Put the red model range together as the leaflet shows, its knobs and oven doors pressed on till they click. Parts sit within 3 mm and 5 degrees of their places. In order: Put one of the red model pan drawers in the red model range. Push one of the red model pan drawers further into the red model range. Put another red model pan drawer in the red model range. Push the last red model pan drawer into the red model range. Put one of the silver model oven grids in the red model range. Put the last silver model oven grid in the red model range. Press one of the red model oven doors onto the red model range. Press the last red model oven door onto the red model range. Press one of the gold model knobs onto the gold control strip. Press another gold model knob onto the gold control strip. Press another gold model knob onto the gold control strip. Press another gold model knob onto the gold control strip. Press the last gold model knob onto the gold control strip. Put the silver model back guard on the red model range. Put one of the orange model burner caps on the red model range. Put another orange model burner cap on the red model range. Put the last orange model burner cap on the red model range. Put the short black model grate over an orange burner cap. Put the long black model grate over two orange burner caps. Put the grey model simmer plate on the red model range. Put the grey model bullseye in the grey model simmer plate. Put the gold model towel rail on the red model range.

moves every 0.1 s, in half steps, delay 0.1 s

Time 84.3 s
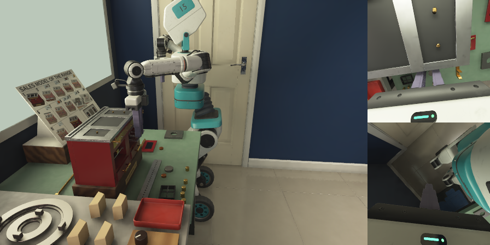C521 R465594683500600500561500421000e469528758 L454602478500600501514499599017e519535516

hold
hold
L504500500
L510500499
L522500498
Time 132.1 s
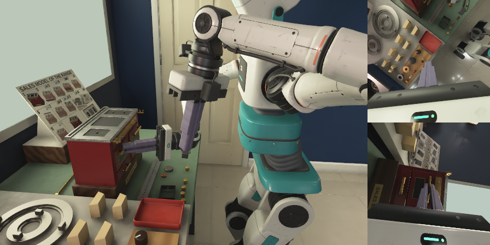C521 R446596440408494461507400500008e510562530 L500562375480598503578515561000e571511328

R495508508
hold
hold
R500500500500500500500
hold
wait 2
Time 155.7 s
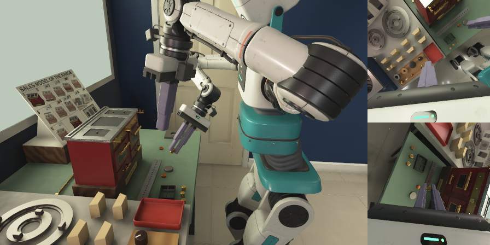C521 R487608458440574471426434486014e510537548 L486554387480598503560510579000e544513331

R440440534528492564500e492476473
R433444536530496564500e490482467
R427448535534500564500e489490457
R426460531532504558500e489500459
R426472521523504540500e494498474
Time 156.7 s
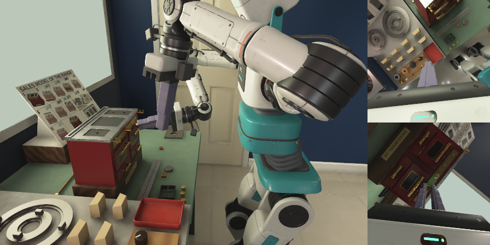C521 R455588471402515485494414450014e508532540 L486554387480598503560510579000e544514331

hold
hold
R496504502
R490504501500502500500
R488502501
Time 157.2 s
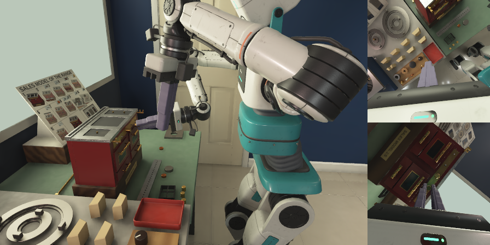C521 R453588472402515485494414450014e508533541 L486554387480598503560510579000e544514331

R492500501
R496500502
hold
hold
hold
R496500500
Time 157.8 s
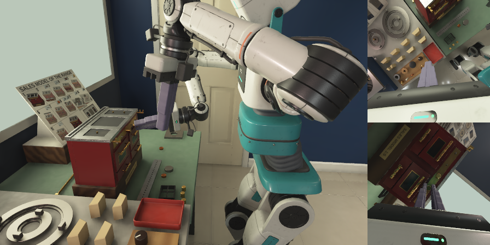C521 R452588472402515486494414450014e508533541 L486554387480598503560510579000e544514331

R492500501
R488500501
R486498501
R486500503
R486500503
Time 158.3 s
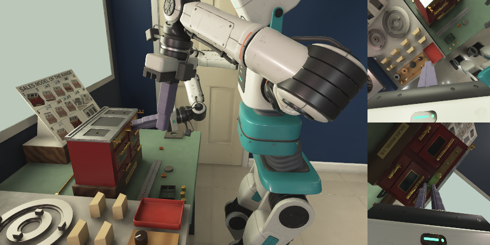C521 R449588472402515486494414450014e508533541 L486554387480598503560510579000e544514331

R482500503
R478500504
R478500504
R478500502
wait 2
R492502501
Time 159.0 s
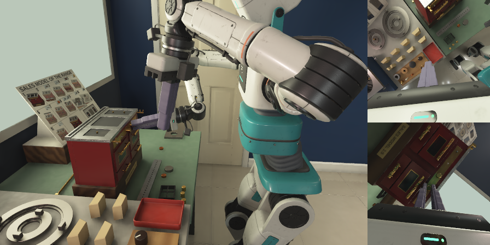C521 R449588472402516485493414450014e509533542 L486554387480598503560510579000e544514331

R490500501
R492500499
R494500500
hold
R496500500
hold
hold
R500500500
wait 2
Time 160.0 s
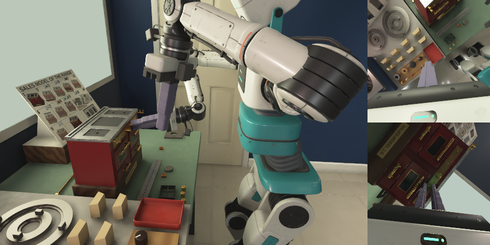C521 R449588472402516486494414450014e508533542 L486554387480598503560510579000e544514331

hold
R500500500500500500510
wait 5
R502500500
R508500501
R518498503
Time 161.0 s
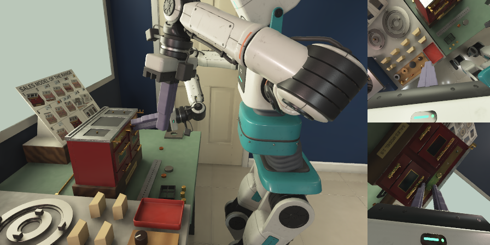C521 R449588472402516486494414450024e508533542 L486554387480598503560510579000e544514331

R534494506
R544492507
R540494507
R528496504
hold
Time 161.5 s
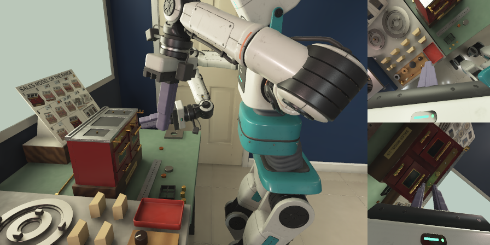C521 R458587474402516485493414450024e509533543 L486554387480598503560510579000e544514331

R502498500
hold
R500500500
R504500498496500498513
R516502497493498491500e502490504
R533508490487498479500e505490516
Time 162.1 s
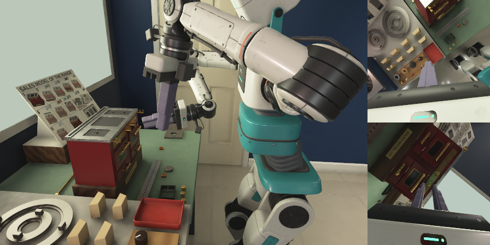C521 R460586474402516485493413451024e509534544 L486554387480598503560510579000e544514331

R550522473479498462500e506500522
R559534456471498450500e505506514
R560542440470500444500e500510502
R559552428470502440500e495522488 Le500498500
R555556422472506438500e492528477
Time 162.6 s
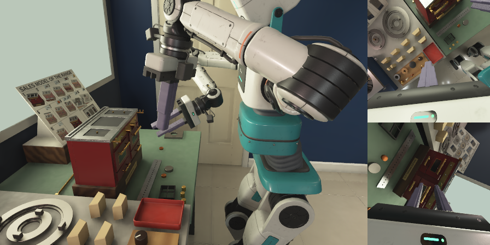C521 R473593465414547478461413470037e510534546 L486554387480598503560510579000e544514331

R552558419474510438500e490534467
R550562417476512436500
R548566417480514437500
R544566417486516437500
R542568421488518437500
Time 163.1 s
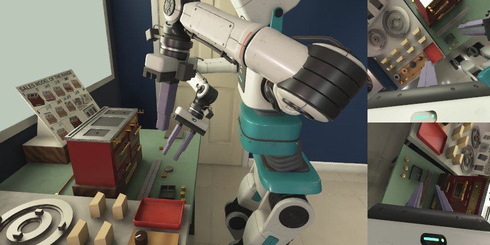C521 R487610442451582470415447494037e507545536 L486554387480598503560510579000e544514331

R537570430492520439500
R528564446496518448500
R516548465498512464500
R507530484499506480500
R502514496499504492500
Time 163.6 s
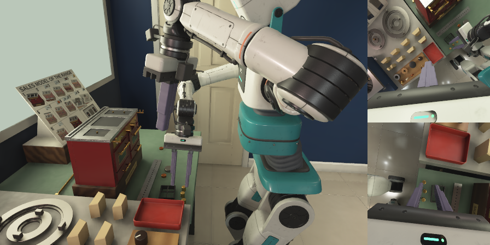C521 R496627425492595469401496512037e508558520 L486554387480598503560510579000e544514331

R500504500
hold
hold
R504506498
R508516497502498500500
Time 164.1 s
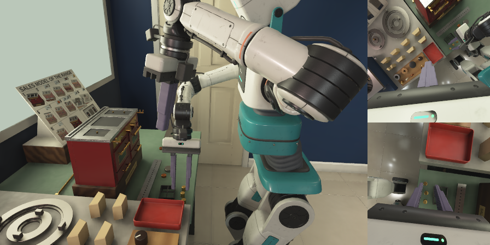C521 R496629424495595469401500514037e509560520 L486554387480598503560510579000e544514331

R513530493
R513540489
R509540487
R503534488
R499524492
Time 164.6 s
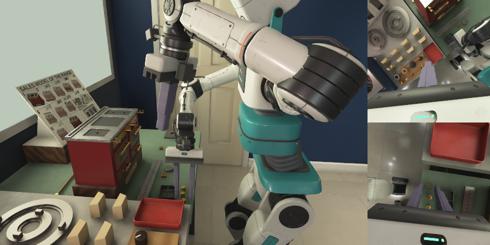C521 R499638422496595470401500513037e510564517 L486554387480598503560510579000e544514331

R498514498
hold
hold
hold
R500500498500498500462
hold
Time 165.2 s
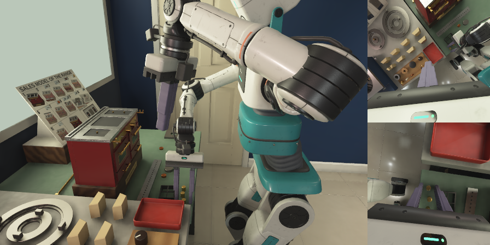C521 R499640421496595470401500513037e511566515 L486554387480598503560510579000e544514331

R500500500500500500500
hold
hold
hold
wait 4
R500490500
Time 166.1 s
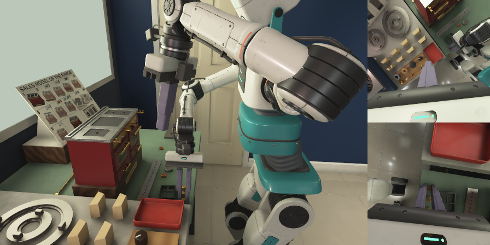C521 R499641421496595470401500512015e511566515 L486554387480598503560510579000e544514331

R500478500e494484504
R500462500e490474503
R498446504500498506500
R486428525502490530500
R475418550502480554500
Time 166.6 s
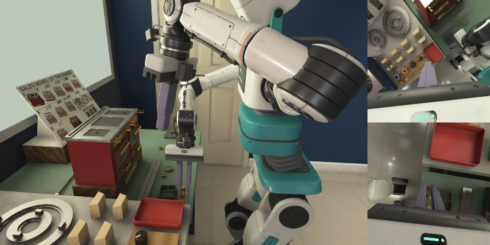C521 R499632421494595469401497512015e509561517 L486554387481598503560510579000e544514331

R467420574506478565500
R462426590510478565500
R457430599516480563500
R455434605520484563500
R452438609522488564500e510446557
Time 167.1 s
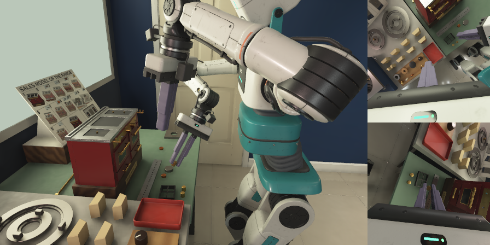C521 R489611442448580469418443491015e507544535 L486554387480598503560510579000e544514331

R448440611526490564500
R444442608530492564500
R441446606532496564500
R433452598534502562500
R426458581534504558500e509510519
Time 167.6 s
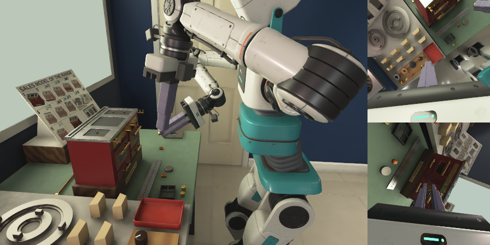C521 R475594472412542477466412466015e511532550 L486554387480598503560510579000e544514331

R428474551525506542500e510532527 Le500498500
R436490526513504521500e512538529
R453498511505502508500e512530523
R472500504e509518515
R488500501
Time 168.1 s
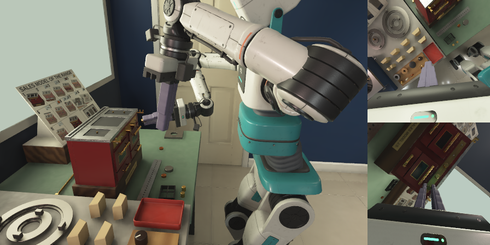C521 R458588484402515486494414450015e514538557 L486554387481598503560510579000e544514331

hold
hold
hold
R494498502
R488498501
R488500501
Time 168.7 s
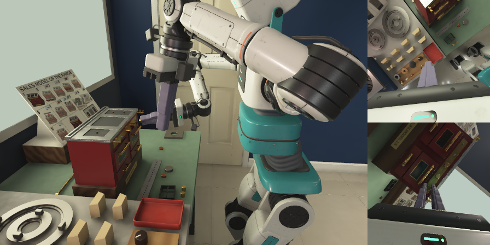C521 R456588484402515486494414450015e515539558 L486554387480598503560510579000e544514331

R490500501
hold
hold
hold
R498500500
R492500501
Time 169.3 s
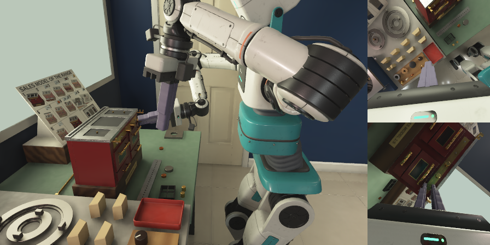C521 R453588485402515486494414450015e515538558 L486554387480598503560510579000e544514331

R488500503
R486500503
R486500501
R486500501
R482500503500500502500
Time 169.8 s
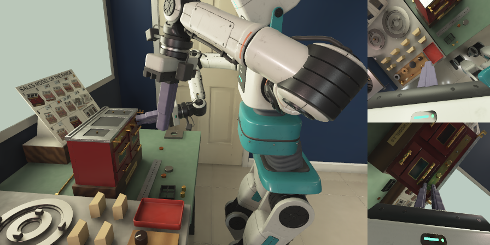C521 R451588485402516486494414450015e515538559 L486554387480598503560510579000e544514331

R480500503
R480500503
hold
R480500503
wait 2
R494502500500500500500
R492500501
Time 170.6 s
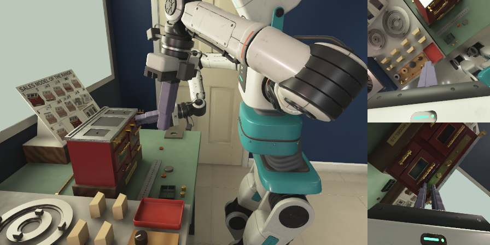C521 R451588485402515485494414450015e516538559 L486554387480598503560510579000e544514331

R494500500
R496500500
hold
R498500500
hold
hold
R498500500500500500510
R498500500500500500509
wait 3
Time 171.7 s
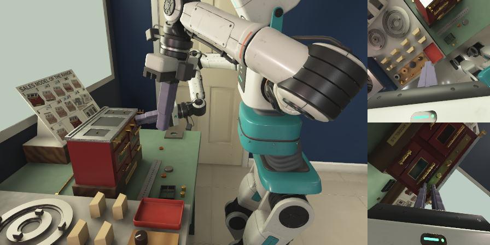C521 R451588485402515485494414450015e516538559 L486554387480598503560510579000e544514331

hold
R504500500
R512498501
R524496504
R540494507
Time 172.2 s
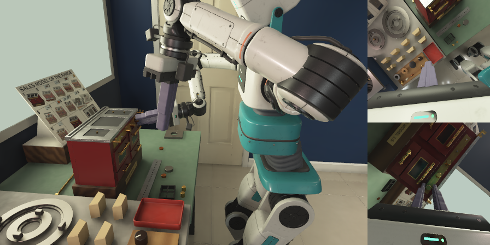C521 R452588485402515485494414450024e516538560 L486554387480598503560510579000e544514331

R544494507e504502504
R538494505e504508502
R524496502e505512508
R510500503e506512506
hold
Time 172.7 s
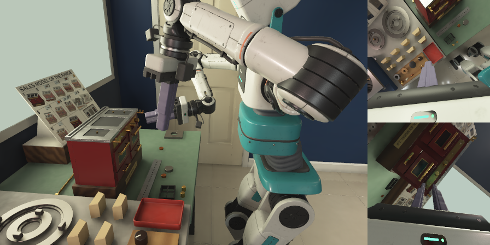C521 R461586487402515485494414450024e517540562 L486554387480598503560510579000e544514331

hold
hold
R514500497494500494500
R528504494489498483500
R545516481480496467500
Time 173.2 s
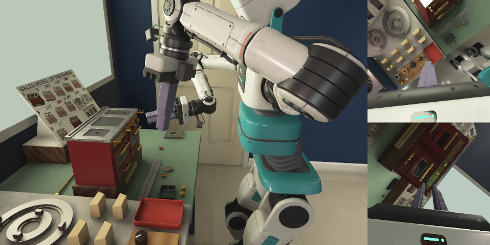C521 R463586487403517485492413451024e518541563 L486554387480598503560510579000e544514331

R559528464473496452500e507488511
R564542448470500444500e494492494
R563550436470502440500
R559556428472506438500
R555558426474510438500
